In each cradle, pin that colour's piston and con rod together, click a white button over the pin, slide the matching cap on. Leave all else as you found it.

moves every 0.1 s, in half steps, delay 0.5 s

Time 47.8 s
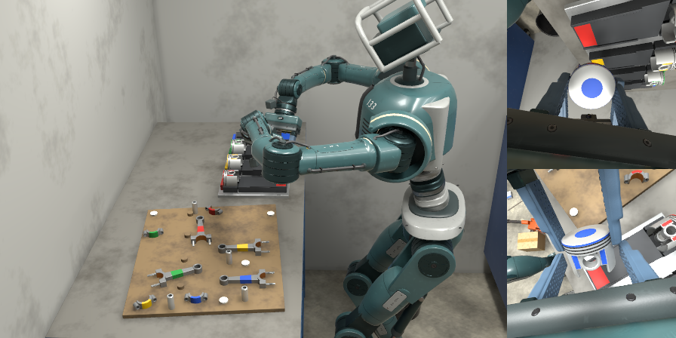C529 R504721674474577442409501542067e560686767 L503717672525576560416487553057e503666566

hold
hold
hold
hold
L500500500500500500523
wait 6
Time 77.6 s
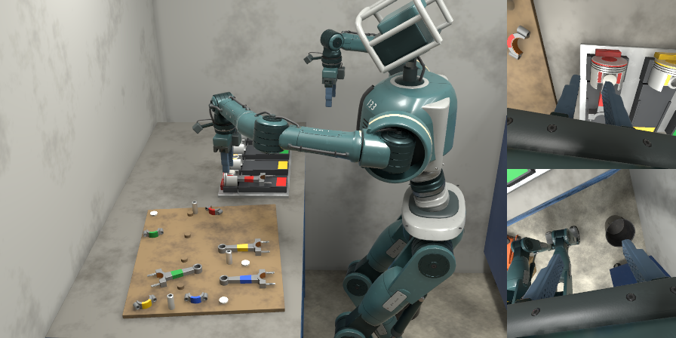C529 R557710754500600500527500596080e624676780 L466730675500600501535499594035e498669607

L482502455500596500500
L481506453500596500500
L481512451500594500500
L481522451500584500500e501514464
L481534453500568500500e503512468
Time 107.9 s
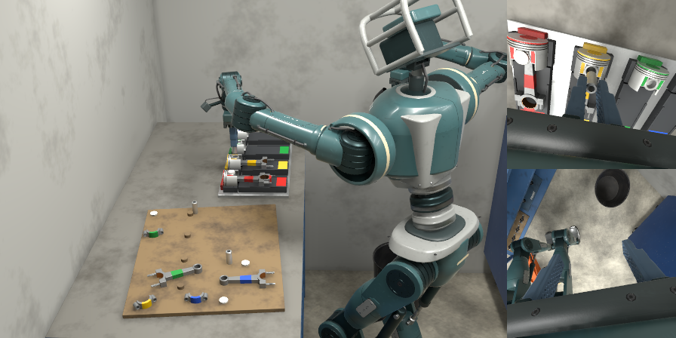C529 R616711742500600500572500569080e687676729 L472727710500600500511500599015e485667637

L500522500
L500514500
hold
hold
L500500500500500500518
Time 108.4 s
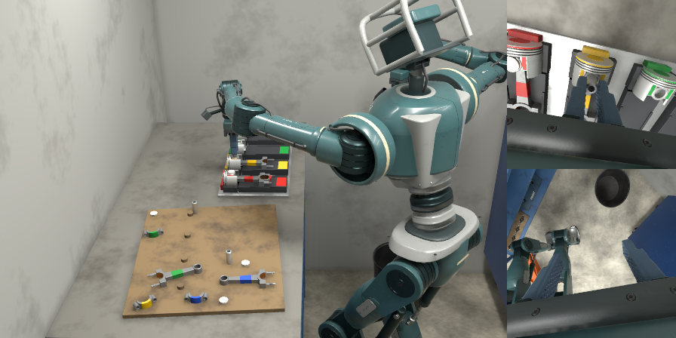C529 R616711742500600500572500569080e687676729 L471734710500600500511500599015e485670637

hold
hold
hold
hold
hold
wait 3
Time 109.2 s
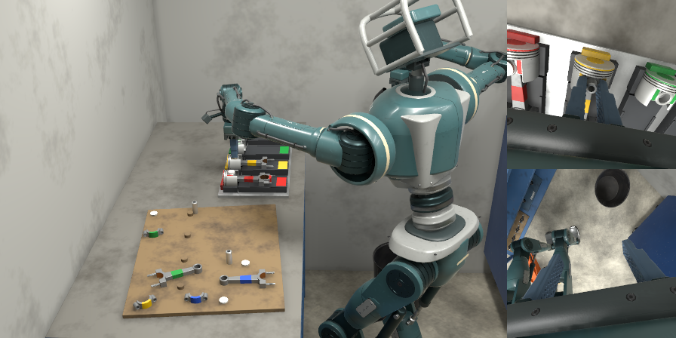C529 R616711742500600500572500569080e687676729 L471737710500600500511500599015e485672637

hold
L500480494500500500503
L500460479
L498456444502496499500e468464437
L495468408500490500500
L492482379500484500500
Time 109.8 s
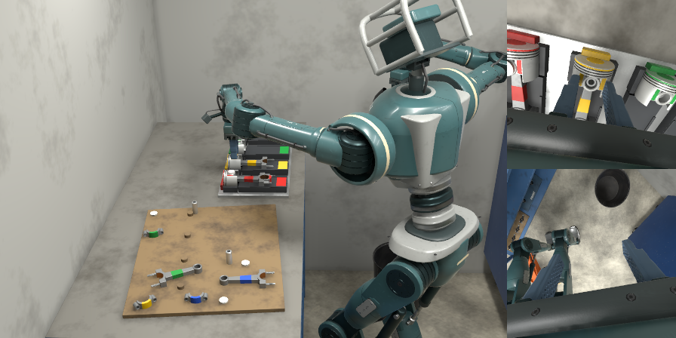C529 R616711742500600500572500569080e687676729 L471737710500600500511500599033e485672637

L493492368500480500500
L494498364499478498500
L493500362498476499500e486496366
L495502361498474499500e498498365
L495502361498472499500
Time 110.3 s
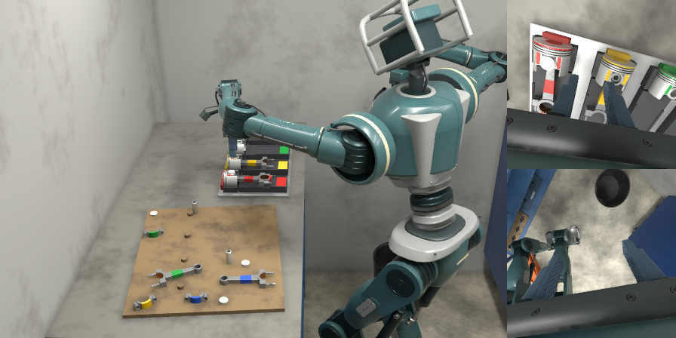C529 R616711742500600500572500569080e687676729 L471729697500600501506499600036e479666625

L495502361498472499500
L493502362498470501500
L493502360500470500500
L494502359499470498500
L495500361498468499500
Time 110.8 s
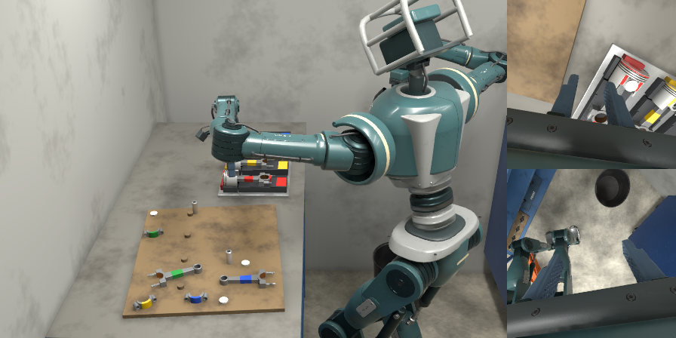C529 R616711742500600500572500569080e687676729 L470728658500600501483499599036e474665584

L493500362498468499500
L493502362498470501500
L494502359498470501500e595556414
L494502359498470499500
L495502361499472498500
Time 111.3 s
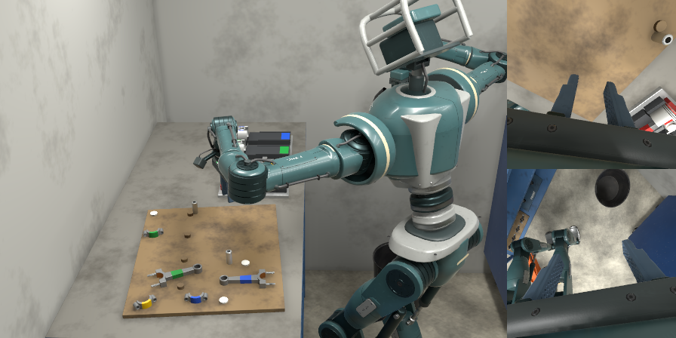C529 R616711742500600500572500569080e687676729 L468728623500600501457499591036e486674550

L496502363498474499500e596506445
L495502361498474501500e594480452
L493504362498476501500e585476463
L494508364498478501500
L494522378498482501500
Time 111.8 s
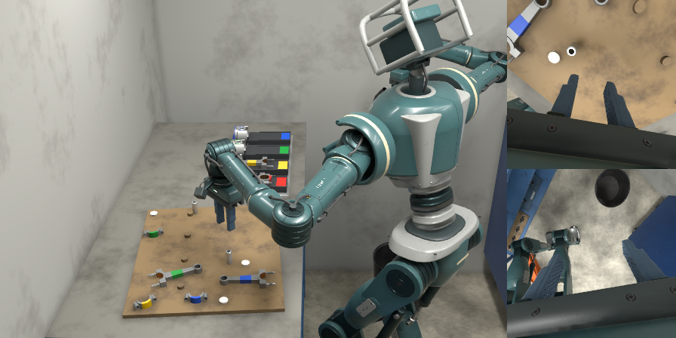C529 R616711742500600500572500569080e687676729 L467728591500600501437499578036e506685531

L496536399498488501500
L498544438498494501500
L498542473
L499528496
hold
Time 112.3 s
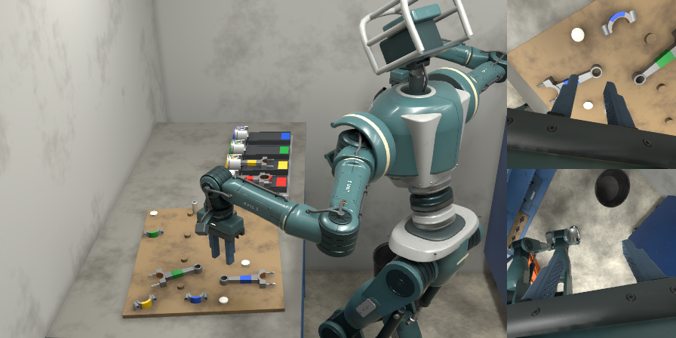C529 R616711742500600500572500569080e687676729 L466729556500600500422500563036e529685520

hold
hold
L501514502e499512502
L501528502e499514502
L501538502502500499500e500506500
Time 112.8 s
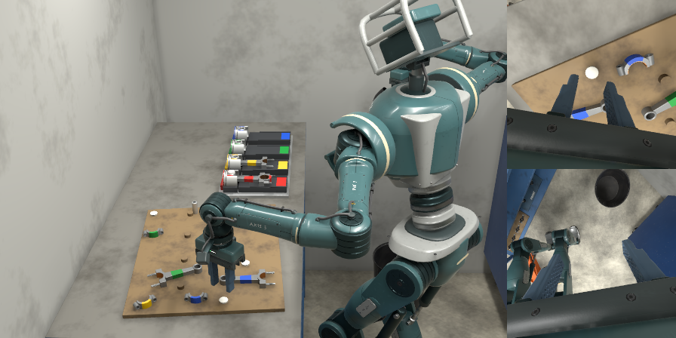C529 R616711742500600500572500569080e687676729 L465738545500600500420500559036e535685519

L501542502e498504501
L501538502
L498528501
L500516500
hold
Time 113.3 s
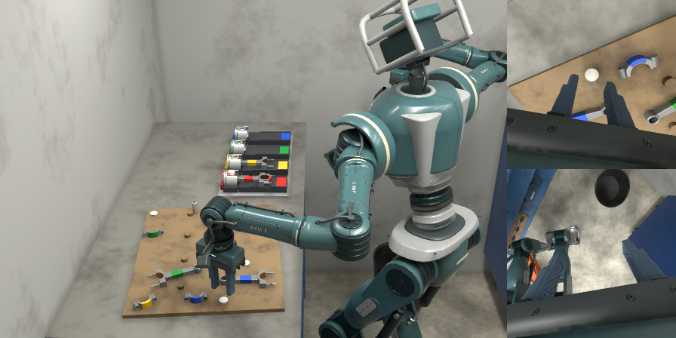C529 R616711742500600500572500569080e687675729 L465742546500600500420500559036e535687519

hold
L500500500
L500500500500500500464
hold
hold
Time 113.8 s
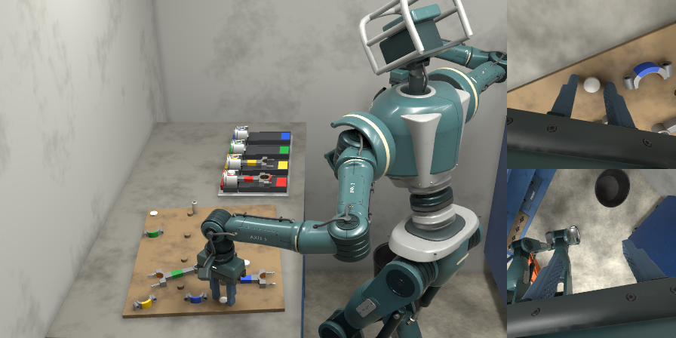C529 R616711742500600500572500569080e687676729 L465749546500600500420500559036e535687519

hold
hold
hold
L500478500
L501450504
L502422520500502500500e494490500
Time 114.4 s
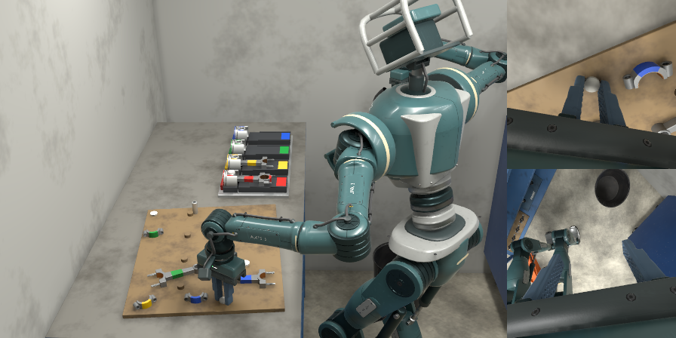C529 R616711742500600500572500569080e687676729 L465749546500600500420500559020e535687519

L503408545500508500500e480494504
L502422583499514498500
L504446614499518498500
L505474632499522498500
L506490641500524500500e415490530
L506500641500526500500e406490541
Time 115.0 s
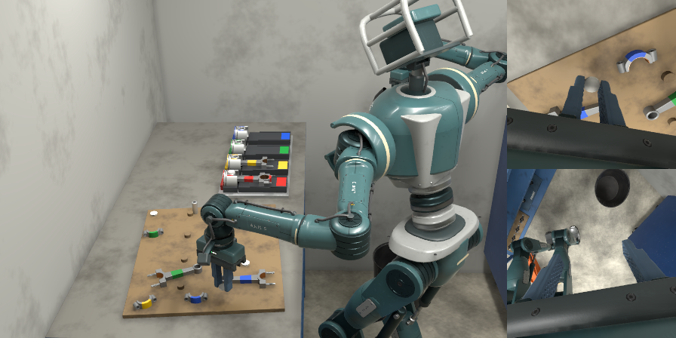C529 R616711742500600500572500569080e687676729 L466735550500600500421500561020e534686519

L506500641502526499500
L506500641502528499500
L506500641502528499500
L507500640500530500500
L506500641500530500500
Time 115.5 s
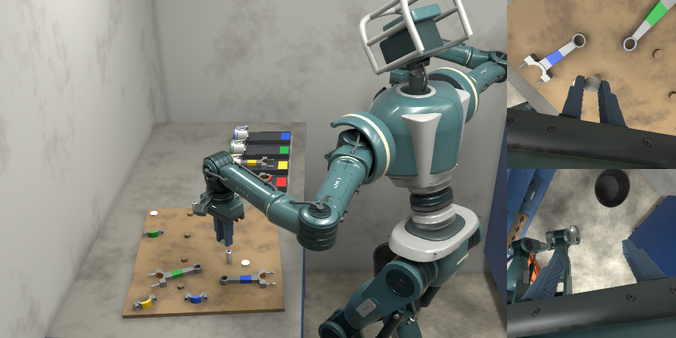C529 R616711742500600500572500569080e687676729 L467728583500600499435501576020e514682526

L507500640502530499500
L506498641502530499500
L506498641502532499500e441476629
L506500641502532501500
L507498638501528502500
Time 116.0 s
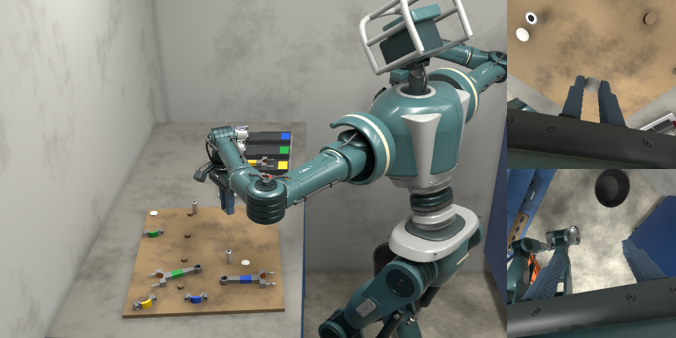C529 R616711742500600500572500569080e687676729 L468728616501600499454502589020e492677542

L507500638500528500500
L506500641502528499500
L506500641502526499500
L506498641502524501500e518494641
L507500638501522502500
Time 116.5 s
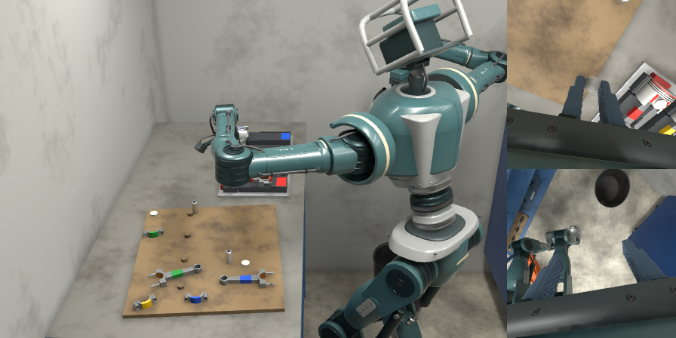C529 R616711742500600500572500569080e687676729 L470728652501600499480501598020e475672574

L506504628501518502500
L504510614502514499500
L499518580
L500524546
L497518518501500502500
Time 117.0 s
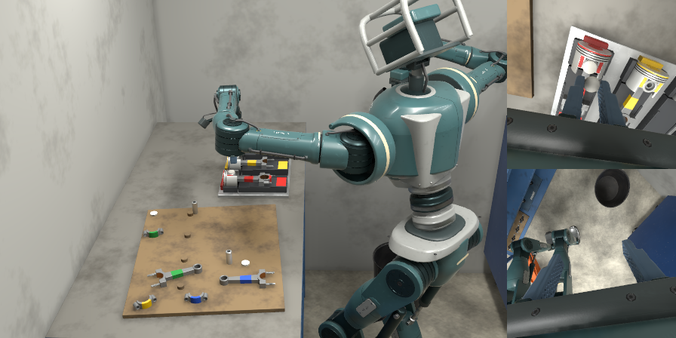C529 R616711742500600500572500569080e687676729 L472728688501600498502501600020e474671611

hold
hold
hold
hold
L498510501499500498500
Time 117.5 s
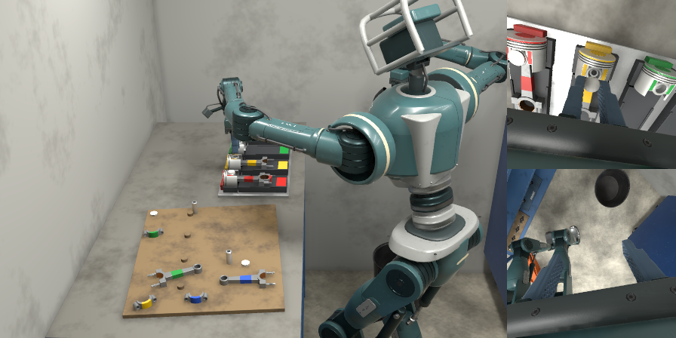C529 R616711742500600500572500569080e687676729 L473732710501600499511501599020e484674636

L498518501499500496500
L500522500
L500518500
L500512500
hold
hold
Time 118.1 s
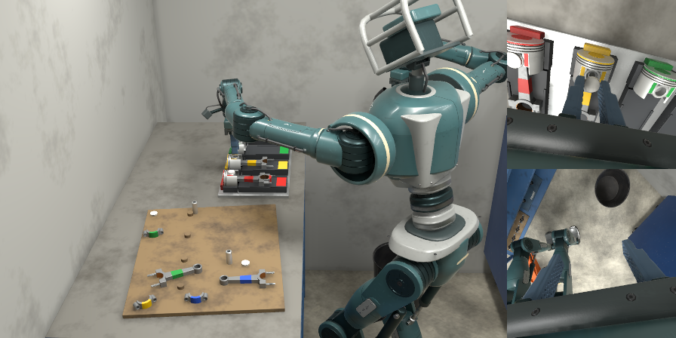C529 R616711742500600500572500569080e687676729 L472733710502600498511501599020e485674637

hold
L500500500500500500510
L500500500500500500509
hold
hold
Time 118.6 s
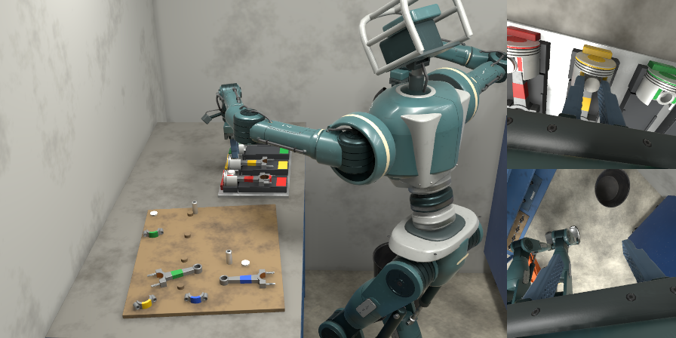C529 R616711742500600500572500569080e687676729 L472737710502600498511501599020e485677638

L500494500
L500486500501500504500
L500484500504500505500
L500490500
hold
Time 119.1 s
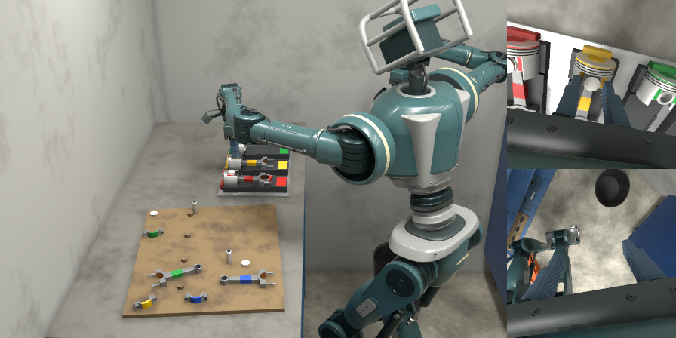C529 R616711742500600500572500569080e687676729 L472737710502600498511501599029e485677638

hold
hold
L500500500500500500471
hold
hold
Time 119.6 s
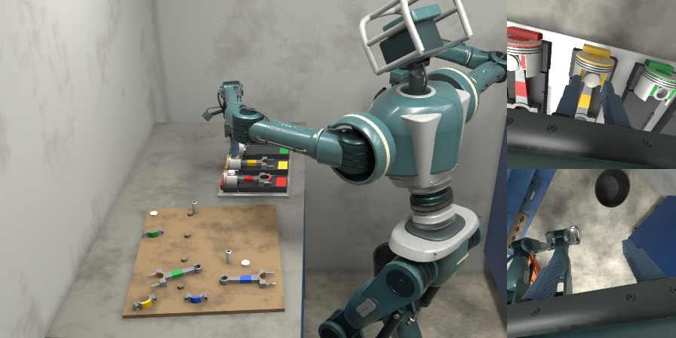C529 R616711742500600500572500569080e687676729 L472734710500600500511500599029e484675637

hold
hold
hold
L500504500
L500510500
L500512500
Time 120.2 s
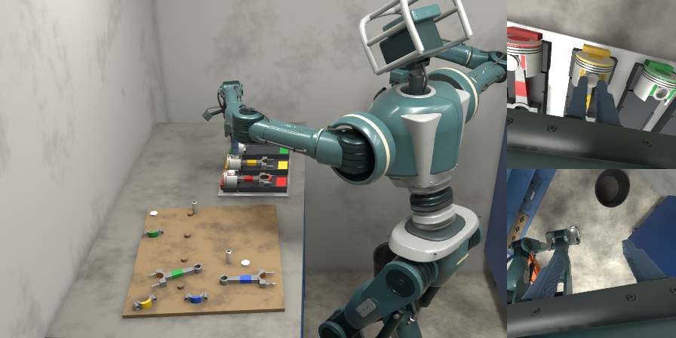C529 R616711742500600500572500569080e687676729 L472734710500600500511500599008e484675637

hold
hold
hold
L500506500
L500514500
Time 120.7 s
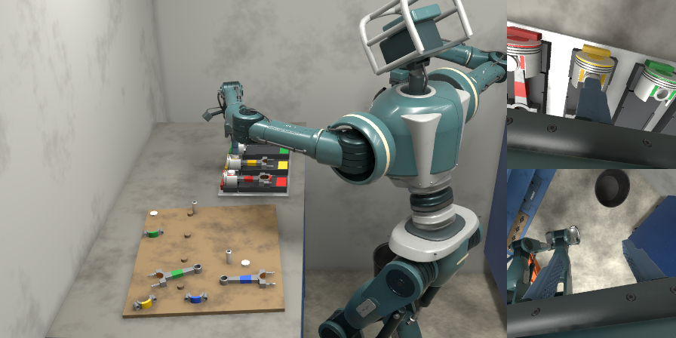C529 R616711742500600500572500569080e687676729 L472735710500600500511500599000e484676637

L500520500
L500526500e501506502
L500530500
L499534498
hold
hold
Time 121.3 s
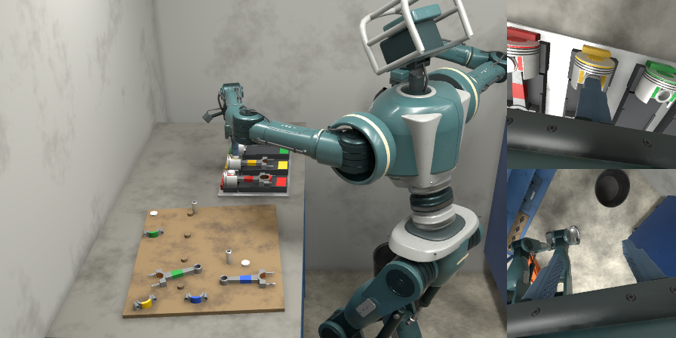C529 R616711742500600500572500569080e687676729 L472736710500600500511500599000e484676637

L499514496498500499540
L496492489498502499540
L485470459498504499540
L475452424500506500540
L465460394500508500540e453474395
L459480381499512498540e459482379
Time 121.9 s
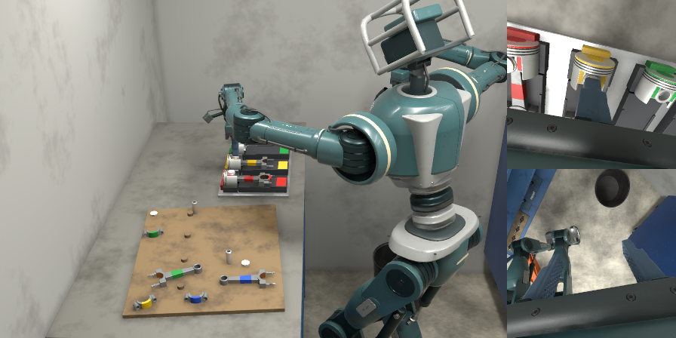C529 R617711741500600500572500569080e687676729 L472736711499600501511499599000e484676637

L457494373499516498537e467494372
L456498371500518500500e478500373
L456500371500520500500e488500380
L457500373498522501500
L457500373498522499500
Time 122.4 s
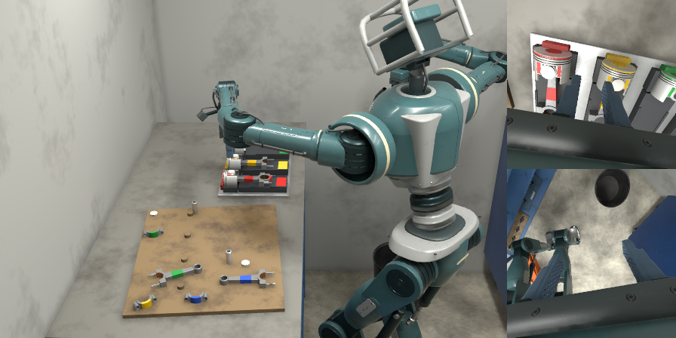C529 R616711742500600500572500569080e687676729 L467729694500600500516500599038e475671616

L459500373499522498500
L459502373500522500500
L459500373500524500500
L457500373498524501500
L457500373498524501500
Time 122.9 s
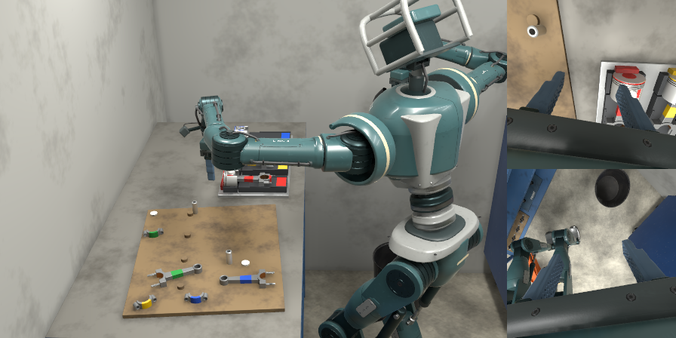C529 R616711742500600500572500569080e687676729 L456728660500600500533500594071e473672585

L459500373498524501500
L459500373500524500500
L457500373500524500500
L457500373498524501500
L457500373498522501500
